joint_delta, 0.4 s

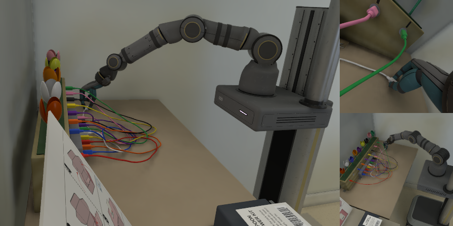R joints 24 73 -5 53 18 18 -7, 643 -260 12, 4 8 -100, 87 -49 0, 0, tips 13 31 104, 13 50 105, 6 37 56. Torso joints 588. Base. Camera 740 908 413, -34 -88 -33, -94 33 10

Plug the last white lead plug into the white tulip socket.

R503455495577506468508500t502514495i503486494m500500498 B500500500
